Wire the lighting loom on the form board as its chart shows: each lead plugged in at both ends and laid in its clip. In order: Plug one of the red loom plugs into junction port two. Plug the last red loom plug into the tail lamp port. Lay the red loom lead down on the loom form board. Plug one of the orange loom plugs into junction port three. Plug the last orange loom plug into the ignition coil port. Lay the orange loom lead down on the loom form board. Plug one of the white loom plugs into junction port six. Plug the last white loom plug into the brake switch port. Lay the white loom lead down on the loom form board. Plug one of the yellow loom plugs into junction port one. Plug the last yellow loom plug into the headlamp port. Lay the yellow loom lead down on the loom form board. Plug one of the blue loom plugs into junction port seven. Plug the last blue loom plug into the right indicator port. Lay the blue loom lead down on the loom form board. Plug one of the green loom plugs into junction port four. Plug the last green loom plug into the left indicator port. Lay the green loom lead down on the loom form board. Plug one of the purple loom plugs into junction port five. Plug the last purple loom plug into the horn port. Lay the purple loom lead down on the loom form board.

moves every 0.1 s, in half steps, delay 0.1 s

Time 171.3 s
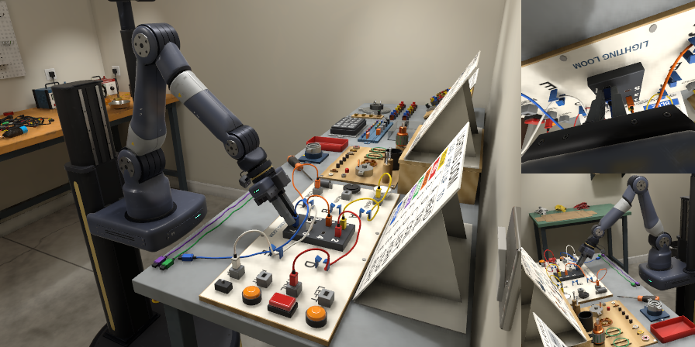C522 R513615455551581472548500588013e431509504

R502520499
R503522498
R503524498
hold
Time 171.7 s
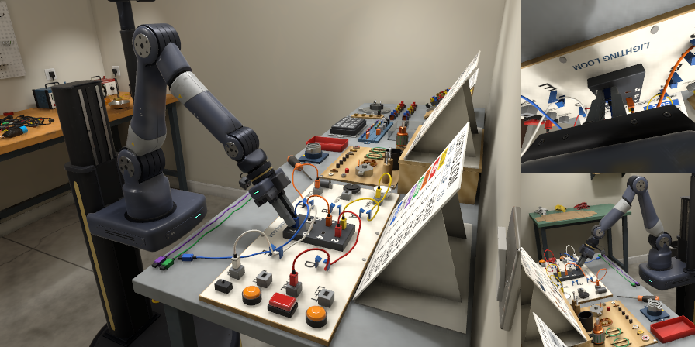C522 R513616455551581472548500588013e432509504

hold
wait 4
R502514499
R500504500
R500498500
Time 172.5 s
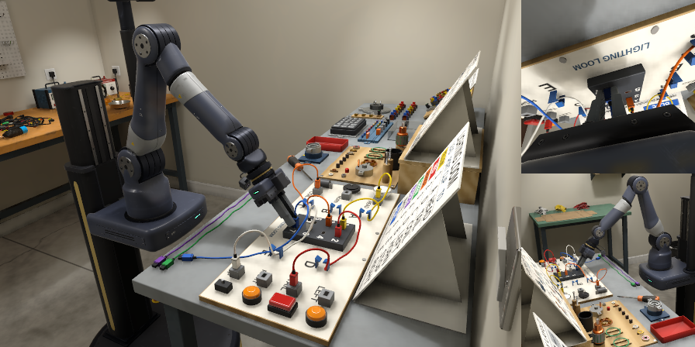C522 R513616455551581472548500588013e431509504

R500496500
hold
hold
R500496500499500498510
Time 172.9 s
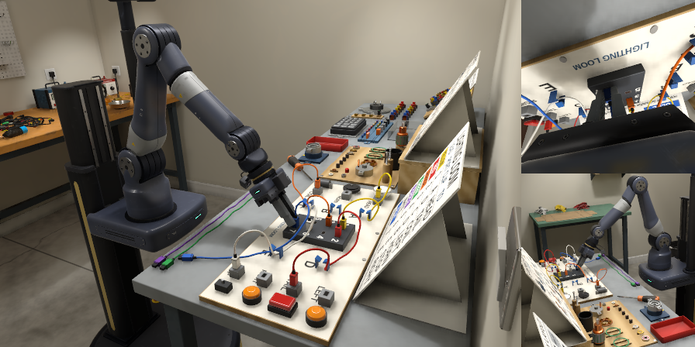C522 R513616455550582473548500588013e431509504

hold
hold
hold
R489486506
